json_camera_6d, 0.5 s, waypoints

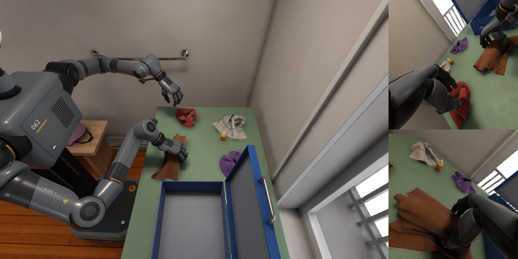R -92 126 924, 1 66 75, 99 11 -11, 58, tips 17 7 123, 27 82 125, 6 83 124, -15 79 121. L -120 -148 1020, 3 64 76, -89 -33 31, 26, tips 16 -25 124, 25 -68 124, 6 -68 125, -14 -68 121. Base. Camera 825, -2 -65 -76
{"right": {"position": [-0.092, 0.126, 0.924], "rotation": [0.154, -0.745, 0.649, 0.988, 0.108, -0.110], "gripper": 0.058, "thumb": [0.017, 0.007, 0.123], "index": [0.027, 0.082, 0.125], "middle": [0.006, 0.083, 0.124], "ring": [-0.015, 0.079, 0.121]}, "left": {"position": [-0.120, -0.148, 1.020], "rotation": [-0.454, 0.688, -0.565, -0.890, -0.333, 0.310], "gripper": 0.026, "thumb": [0.016, -0.025, 0.124], "index": [0.025, -0.068, 0.124], "middle": [0.006, -0.068, 0.125], "ring": [-0.014, -0.068, 0.121]}, "base": [0.000, 0.000, 0.000]}

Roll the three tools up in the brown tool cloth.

{"right": {"position": [-0.092, 0.124, 0.921], "rotation": [0.154, -0.746, 0.648, 0.988, 0.109, -0.110], "gripper": 0.044, "thumb": [0.018, 0.028, 0.121], "index": [0.026, 0.070, 0.124], "middle": [0.006, 0.076, 0.123], "ring": [-0.015, 0.077, 0.120]}, "left": {"position": [-0.120, -0.148, 1.020], "rotation": [-0.454, 0.689, -0.565, -0.890, -0.333, 0.310], "gripper": 0.027, "thumb": [0.016, -0.025, 0.124], "index": [0.025, -0.068, 0.124], "middle": [0.006, -0.069, 0.124], "ring": [-0.015, -0.067, 0.121]}, "base": [0.000, 0.000, 0.000]}
